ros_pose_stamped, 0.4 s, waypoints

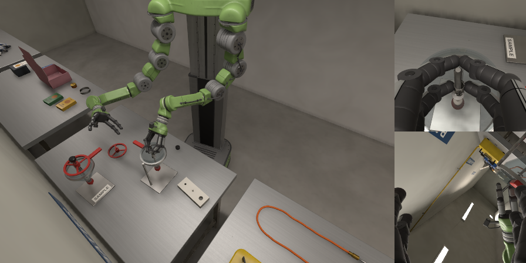R 617 -291 307, 58 82 0, -62 44 -65, 126, tips 19 -74 147, 18 74 147, -18 74 147, -18 -74 147. L 624 -26 252, 80 -7 -60, -9 -100 0, 0, tips 19 5 146, 18 -8 146, -18 -14 146, -18 12 146. Base. Camera 1114 478 1073, -62 -30 -73, -40 92 -4
right_pose: {position: {x: 0.6166, y: -0.2911, z: 0.3073}, orientation: {x: -0.524, y: 0.477, z: 0.088, w: 0.700}}
right_gripper: {position: 0.1261}
right_thumb: {thumb_x: 0.0188, thumb_y: -0.0736, thumb_z: 0.1470}
right_index: {index_x: 0.0184, index_y: 0.0740, index_z: 0.1469}
right_middle: {middle_x: -0.0184, middle_y: 0.0741, middle_z: 0.1468}
right_ring: {ring_x: -0.0184, ring_y: -0.0739, ring_z: 0.1468}
left_pose: {position: {x: 0.6240, y: -0.0259, z: 0.2516}, orientation: {x: 0.894, y: -0.040, z: 0.447, w: 0.020}}
left_gripper: {position: 0.0000}
left_thumb: {thumb_x: 0.0186, thumb_y: 0.0051, thumb_z: 0.1458}
left_index: {index_x: 0.0184, index_y: -0.0079, index_z: 0.1460}
left_middle: {middle_x: -0.0184, middle_y: -0.0142, middle_z: 0.1464}
left_ring: {ring_x: -0.0184, ring_y: 0.0122, ring_z: 0.1464}
base: {forward: 0.0000, left: 0.0000, turn_left: 0.000}

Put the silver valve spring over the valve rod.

right_pose: {position: {x: 0.6165, y: -0.2911, z: 0.3074}, orientation: {x: -0.524, y: 0.477, z: 0.088, w: 0.700}}
right_ring: {ring_x: -0.0184, ring_y: -0.0730, ring_z: 0.1467}
left_pose: {position: {x: 0.6236, y: -0.0253, z: 0.2484}, orientation: {x: 0.894, y: -0.040, z: 0.447, w: 0.021}}
left_thumb: {thumb_x: 0.0186, thumb_y: 0.0076, thumb_z: 0.1458}
left_index: {index_x: 0.0184, index_y: -0.0089, index_z: 0.1455}
left_middle: {middle_x: -0.0184, middle_y: -0.0122, middle_z: 0.1454}
left_ring: {ring_x: -0.0184, ring_y: 0.0107, ring_z: 0.1454}
base: {forward: -0.0001, left: -0.0001, turn_left: 0.000}
